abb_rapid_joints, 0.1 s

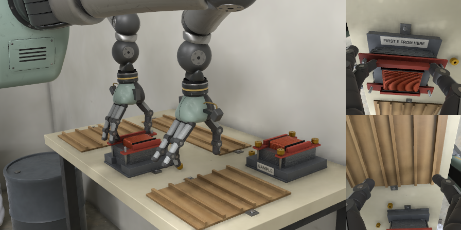R joints 101 64 -116 135 -74 -9 -22, 362 -286 101, 1 1 -100, -100 -1 -1, 97, tips 0 -58 145, 23 103 129, 0 56 147, -23 101 131. L joints 95 16 -111 123 -68 -7 15, 357 25 80, 0 -6 -100, 100 2 0, 83, tips 0 51 145, 23 -78 145, 0 -49 147, -23 -78 145. Torso joints 810. Base. Camera -221 -1081 470, 53 81 -27, 83 -55 -3
T_ROB_R: MoveAbsJ [100.6,64.1,-115.8,134.8,-74.4,-8.9,-22.2], vmax, fine, tool0;
T_ROB_R: g_MoveTo 97.1;
T_ROB_R: Set_thumb [0.0,-58.4,145.0];
T_ROB_R: Set_index [23.0,102.6,129.0];
T_ROB_R: Set_middle [0.0,56.4,147.0];
T_ROB_R: Set_ring [-23.0,100.8,130.8];
T_ROB_L: MoveAbsJ [94.6,16.0,-110.7,122.7,-67.9,-7.4,15.4], vmax, fine, tool0;
T_ROB_L: g_MoveTo 82.7;
T_ROB_L: Set_thumb [0.0,51.0,145.1];
T_ROB_L: Set_index [23.0,-78.3,145.1];
T_ROB_L: Set_middle [0.0,-49.4,146.9];
T_ROB_L: Set_ring [-23.0,-78.4,144.7];
Set_torso [810.1];
Set_base [0.0,0.0,0.0];

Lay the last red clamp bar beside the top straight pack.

T_ROB_R: g_MoveTo 97.9;
T_ROB_R: Set_thumb [0.0,-59.1,144.9];
T_ROB_R: Set_index [23.0,102.1,128.6];
T_ROB_R: Set_middle [0.0,56.5,146.8];
T_ROB_R: Set_ring [-23.0,102.6,129.1];
T_ROB_L: MoveAbsJ [93.8,15.8,-111.3,122.6,-67.5,-8.5,15.4], vmax, fine, tool0;
T_ROB_L: g_MoveTo 67.5;
T_ROB_L: Set_thumb [0.0,12.9,138.0];
T_ROB_L: Set_index [23.0,-78.6,145.1];
T_ROB_L: Set_middle [0.0,6.4,129.9];
T_ROB_L: Set_ring [-23.0,-78.7,144.8];
Set_base [0.1,0.0,0.0];
